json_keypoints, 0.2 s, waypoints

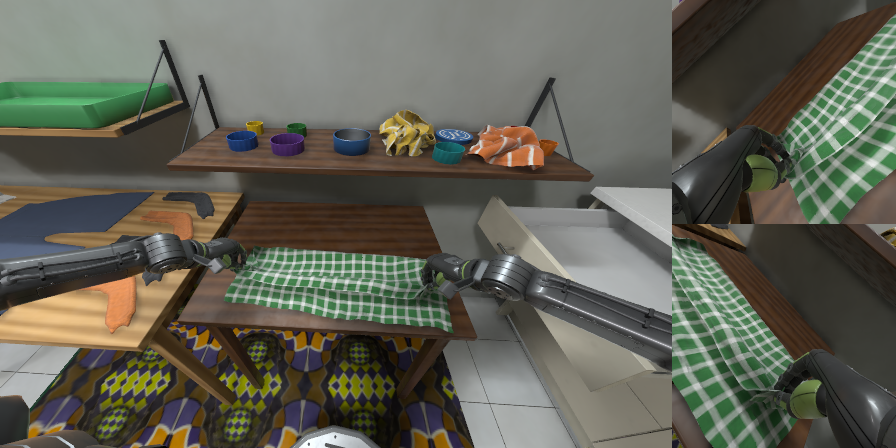R 502 -173 825, 8 5 -100, 88 46 9, 0, tips 17 43 124, 23 56 125, 6 52 126, -13 49 122, -28 50 109. L 462 372 825, 9 -2 -100, -99 15 -9, 0, tips 21 -57 119, 20 -71 125, 4 -43 122, -13 -54 121, -28 -56 109. Base. Head 10 40. Camera 105 16 1342, 75 13 -64, 17 -98 0
{"right": {"points": [492.8, -178.4, 944.9, 493.4, -177.6, 824.5, 511.0, -168.3, 826.3], "thumb": [16.8, 43.4, 124.4], "index": [22.6, 56.2, 124.8], "middle": [5.6, 52.1, 126.3], "ring": [-13.0, 48.7, 121.7], "little": [-27.7, 50.4, 109.5]}, "left": {"points": [451.6, 374.1, 944.5, 452.5, 373.5, 824.0, 472.2, 370.6, 825.9], "thumb": [21.4, -57.1, 119.1], "index": [20.3, -70.7, 125.1], "middle": [4.0, -43.0, 121.8], "ring": [-12.7, -54.3, 121.2], "little": [-27.5, -56.1, 109.2]}, "base": [0.0, 0.0, 0.000], "head": [0.176, 0.699]}

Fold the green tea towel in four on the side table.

{"right": {"points": [484.4, -177.8, 930.8, 480.8, -179.6, 810.4, 498.5, -170.3, 811.4], "thumb": [19.4, 75.0, 107.2], "index": [20.1, 40.2, 117.8], "middle": [5.2, 41.3, 120.8], "ring": [-12.0, 49.2, 121.7], "little": [-27.6, 50.4, 109.5]}, "left": {"points": [445.3, 371.6, 930.9, 441.7, 371.1, 810.5, 461.5, 368.2, 811.6], "thumb": [18.8, -73.3, 109.0], "index": [20.2, -53.5, 120.6], "middle": [4.6, -41.3, 120.1]}, "base": [-0.1, 0.3, 0.000], "head": [0.178, 0.699]}
